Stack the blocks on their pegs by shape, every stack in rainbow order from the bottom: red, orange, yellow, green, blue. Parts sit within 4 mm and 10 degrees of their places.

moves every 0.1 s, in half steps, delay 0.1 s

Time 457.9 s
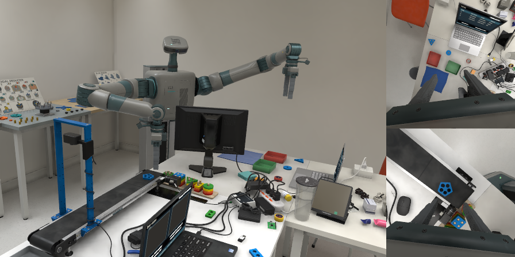C515 R462647615501600500497500600080e380565623 L641568708500600500502500400084e620526787

R463504474500526500500
R467504476500518500500
R474506483499510501500
R481510488
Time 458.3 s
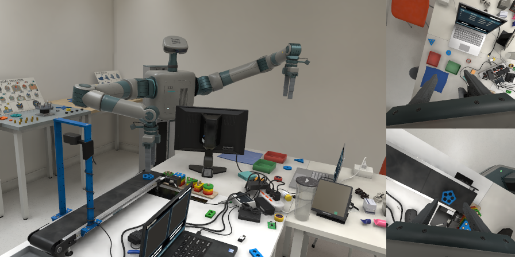C515 R456649610501600500512500599080e374566625 L641568708500600500502500400084e620526787

hold
R496504498500500500500
hold
hold
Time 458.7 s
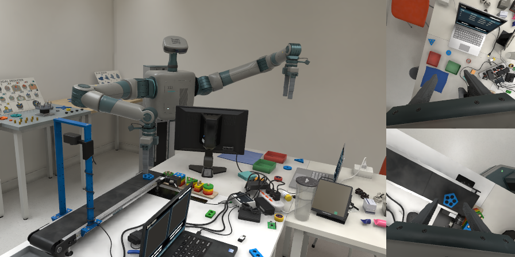C515 R454650609500600500513500599080e372567626 L641568708500600500502500400084e620526787

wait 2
R497512503500502500500
R497528503500504500500
R497544503
R497548503
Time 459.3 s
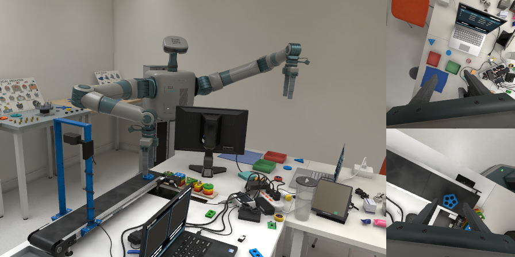C515 R454653609500600500514500599080e373568626 L641568708500600500502500400084e620526787

R500542503
R500528503
R499514501
hold
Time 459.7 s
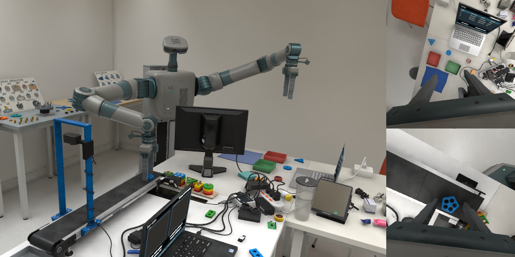C515 R454660609500600500515500599080e374571625 L641568708500600500502500400084e620526787

R499500501
R500498503500500500460
R500498503500500500460
R499498501500500500460
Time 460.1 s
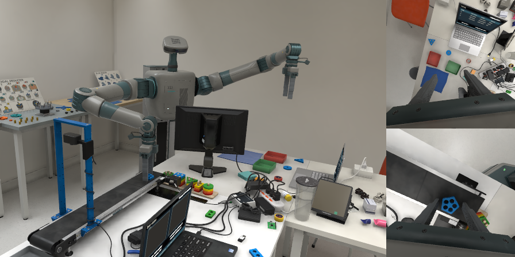C515 R454661609500600500515500599058e374571625 L641568708500600500502500400084e620526787

R499498501500500500490
R499498501500500500490
R499498501500500500490
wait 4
R500484503
R503470506e504484496
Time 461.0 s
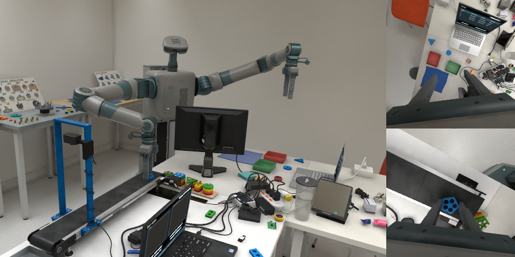C515 R454661609500600500515500599052e374571625 L641568708500600500502500400084e620526787

R516462523
R532462544500498500500
R550470568
R563476586500498500500
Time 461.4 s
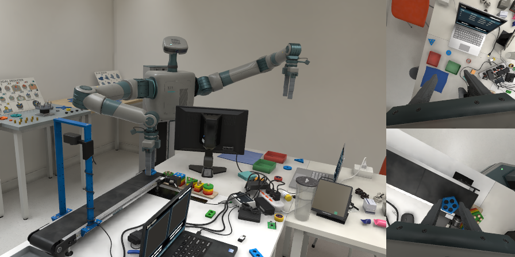C515 R457655614500600500514500599052e374568625 L641568708500600500502500400084e620527787

R571484598500496500500e572492469
R574488601499492499500
R570490596499488499500
R564492590501484499500
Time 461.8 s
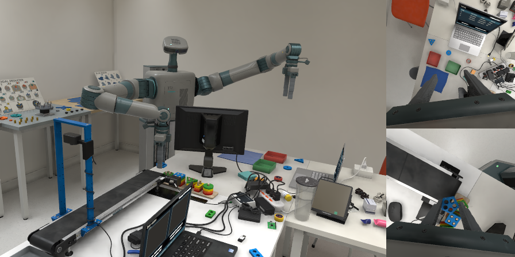C515 R470652630500600499511501599052e385567620 L641568708500600500502500400084e620527787

R555498577501486499500
R543504558501490499500
R519522529500494500500e532510490
R497536500500494500500e504516499
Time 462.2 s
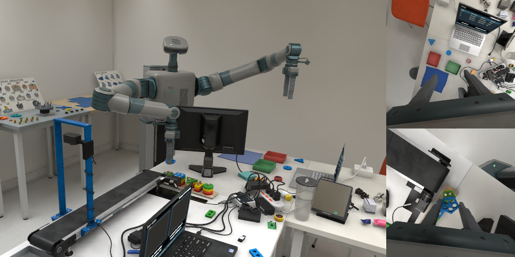C515 R479652643500600499504501600052e399568616 L641568709500600500502500400084e620527787

R482546484e484524504
R480546481e477524505 Le502504493
R485538487e483518502
R492528494499500499500
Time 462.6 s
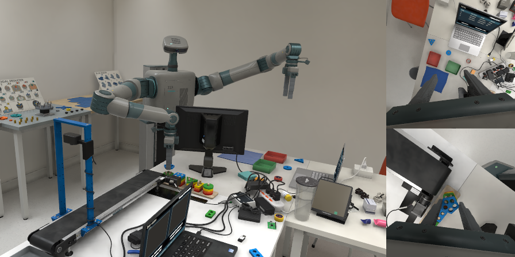C515 R477660641500600499501501600052e399571616 L641568708500600500502500400084e620526788

hold
R499504501
hold
hold
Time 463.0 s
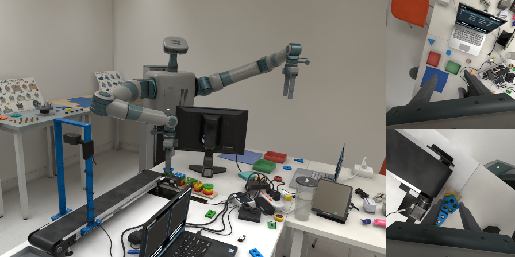C515 R476663640501600499501501600052e398573617 L641568709500600500502500400084e620527787

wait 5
R500500500
R500502500
R500506500
R497510500
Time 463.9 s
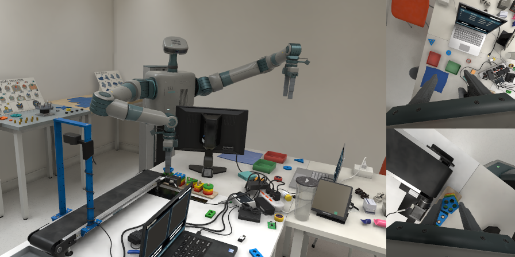C515 R477663640501600499501501600052e398573617 L641568709500600500502500400084e620527787

R497512500
R499514501
R499512501
R497512503
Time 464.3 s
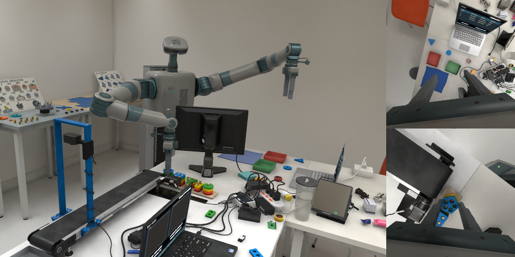C515 R477665640501600499501501600052e398574617 L641568709500600500502500400084e620527787

R499508501
hold
R499500501
R499498501500500500510
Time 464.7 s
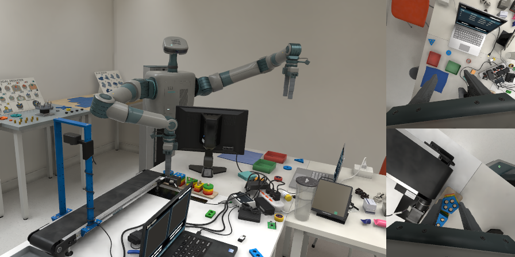C515 R477667640501600499501501600052e398575617 L641568709500600500502500400084e620527787

R499498501500500500509
hold
hold
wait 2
R497484503 L505512509
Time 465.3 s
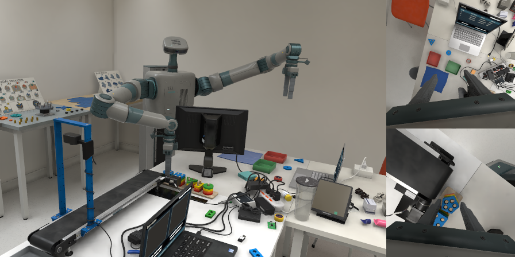C515 R477667640501600499501501600061e398575617 L641568709500600500502500400084e620527787

R497466503 L516532515
R491440502 L533560530500498500500
R482424498499498501500 L545582537500496500500
R457422480e446452515 L555598545500494500500
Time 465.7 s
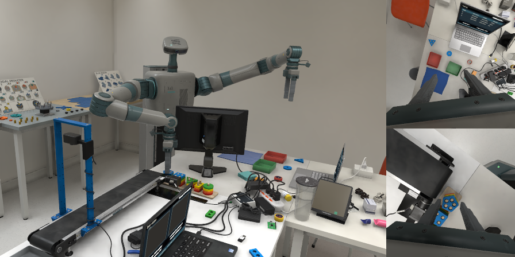C515 R476662640501600499501501600061e397573617 L644573711500600500502500400084e622531789

R429432459501498501515 L558606548500492500500
R408452438501498501500 L559608549500492500500
R397470427 L558606548499492499500e511550536
R394484421500498500500 L560608548499492499500e510548529
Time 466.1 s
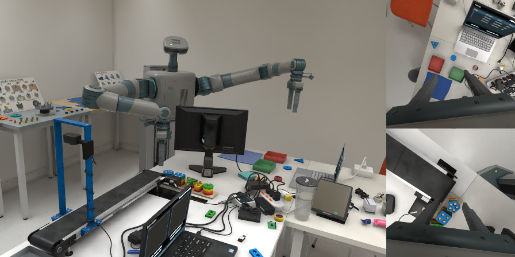C515 R466650634500600499500501600076e384566621 L654592719500600500506500400084e625540797

R396490417500498500500 L560608548499494499500e509546524
R394496415500496500500 L562610549500492500500e506546521
R394498415 L562610549500492500500
R394500415499496501500 L562610549500492500500
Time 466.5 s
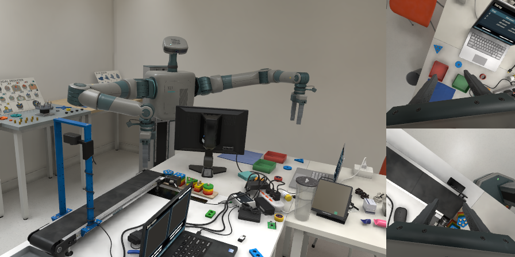C515 R448648619501600499498501600076e365566631 L665611727500600500511500401084e626549803

R394502415500496503500 L562608549500492497500
R394504415500494503500 L562608549500492497500
R397506415 L560610548500492497500
R397506415499494501500 L559612546499492499500
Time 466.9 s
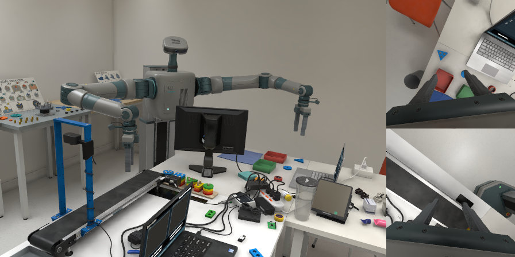C515 R430648604500600500495500600076e353568639 L676631735499600500516500401084e627557805

R399508414499494501500e481498518 L553614543499494499500e503540483
R399508411499494501500 L545612537499494499500e505538476
R403510410499494501500 L534608528
R407512411 L522596518500496497500
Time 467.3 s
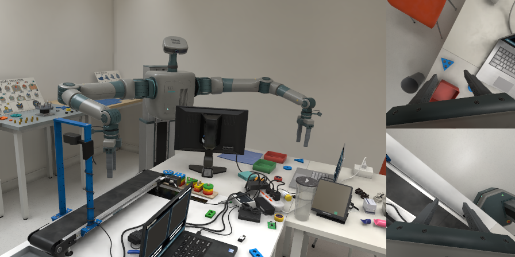C515 R413650588500600500492500600076e349568643 L686651743499600500520500402084e628564802

R414514416499496501500 L512580510
R426512426 L505556506
R440508441 L501536504
R459506459 L500518503
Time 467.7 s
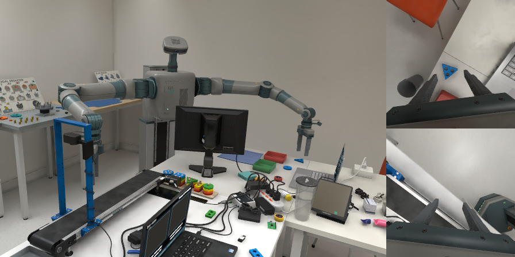C515 R397652573500600501489499599076e350569642 L689666745500600501522501402084e628570799

R473502473
R485500487
hold
hold
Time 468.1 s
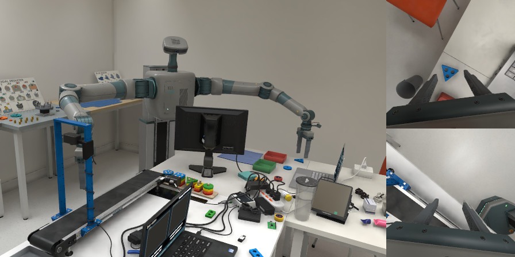C515 R392653567500600500489500599076e352569640 L689669746500600500522500402084e628572798

hold
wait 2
L500498500
L501498501
hold
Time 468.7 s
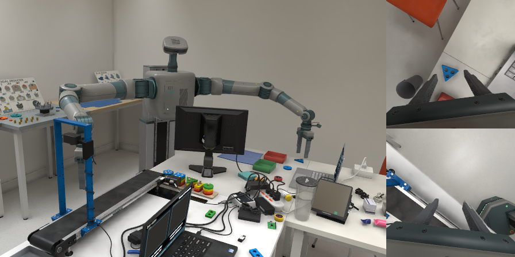C515 R392653567500600500489500599076e352569640 L689669745500600500522500402084e628572798

hold
hold
L499514501499496501500
L497530500499492501500
L497546500
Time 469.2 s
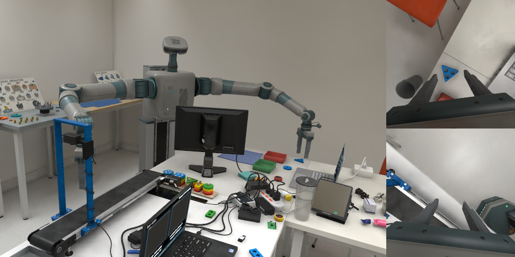C515 R392653567500600500489500599076e352569640 L689670746500600500523500403084e628572798

L499550499500494500500
L499542501
L499530501
L499516501
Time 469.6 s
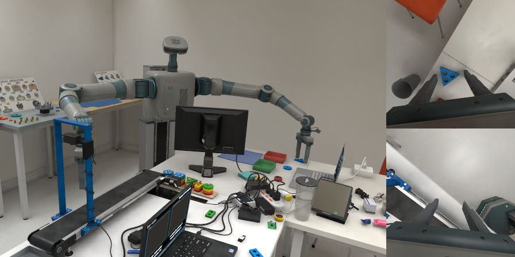C515 R392653567500600500489500599076e352569640 L689679745500600500526500403084e628576795

hold
L499500501
L500498503500500500460
L500498503500500500460
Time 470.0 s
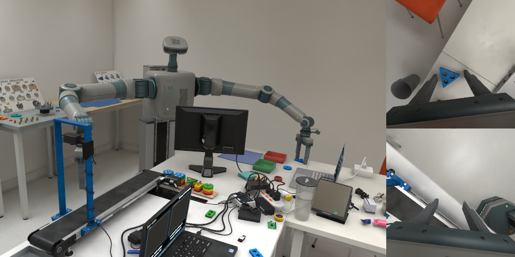C515 R392653567500600500489500599076e352569640 L689680745500600500526500403084e628577794

L499498501500500500460
L499498501500500500490
L499498501500500500490
L499498501500500500490
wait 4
L500480503
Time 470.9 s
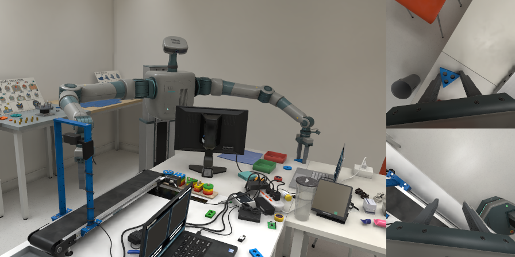C515 R392653567500600500489500599076e352569640 L689680745500600500526500403057e628577794

L499456501
L493420501499502499500
L483396502
Re503500494 L463386504500504500500e495442554
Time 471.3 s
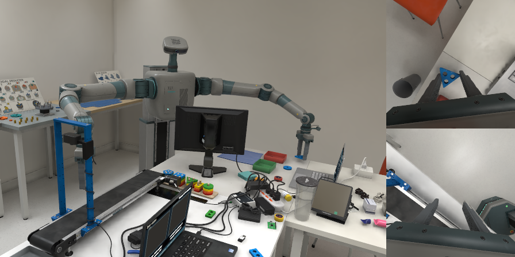C515 R392653567500600500489500599076e352569640 L689671745500600500526500403057e628574797

L440394506
L411424506500504503500
L385458508
L367482509500504503500
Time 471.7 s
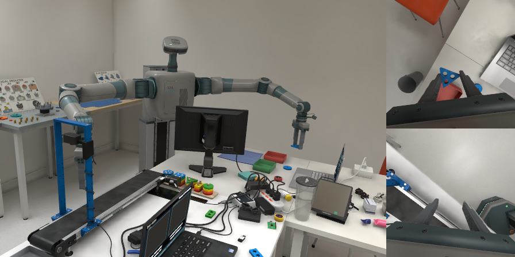C515 R391653567500600500489500599076e352569640 L677655746501600500524500403057e627565809

L361494509500504503500
L358498509500504503500
L358500509501504504500
L358498509501504504500
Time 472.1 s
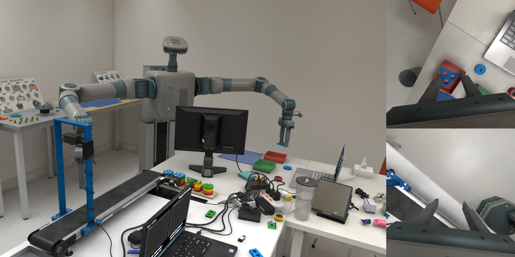C515 R392653567500600500489500599076e352569640 L654654747501600500522500402057e623566823

L358498509500504503500
L362500510498504504500
L369500509
Re502500496 L386500510e497498508
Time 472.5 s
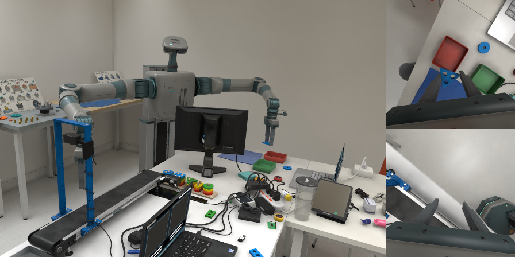C515 R392653567500600500489500599076e352569640 L630653748500600500519499402057e620567830

L406500508500502503500
L433500504
L456500505
L476500503
